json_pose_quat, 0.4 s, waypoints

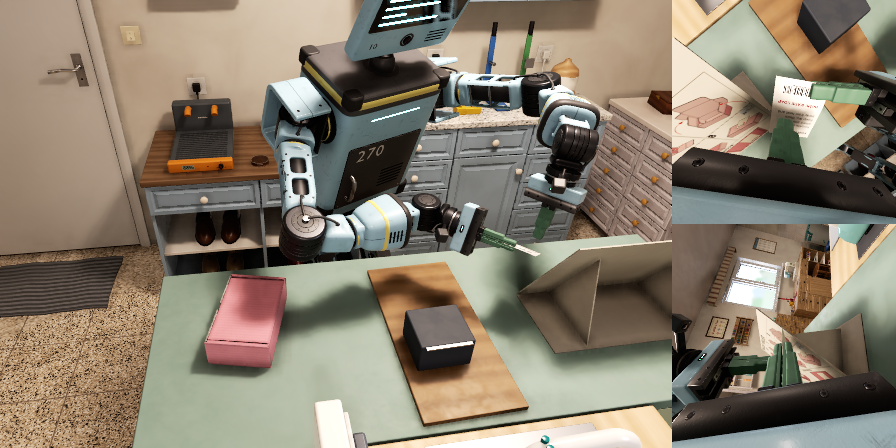R 576 -31 203, 93 37 -4, 11 -39 -91, 0. L 599 35 222, 5 -25 -97, -97 -23 1, 0. Base. Camera 1063 -866 870, -66 48 -57, 58 81 2
{"right": {"position": [0.576, -0.031, 0.203], "rotation": [0.480, -0.669, 0.273, -0.498], "gripper": 0.000}, "left": {"position": [0.599, 0.035, 0.222], "rotation": [0.084, 0.778, -0.614, 0.101], "gripper": 0.000}, "base": [0.000, 0.000, 0.000]}

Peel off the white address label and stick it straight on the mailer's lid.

{"right": {"position": [0.576, -0.032, 0.203], "rotation": [0.480, -0.668, 0.273, -0.498], "gripper": 0.001}, "left": {"position": [0.598, 0.034, 0.223], "rotation": [0.083, 0.778, -0.614, 0.101]}, "base": [-0.005, -0.013, -0.196]}
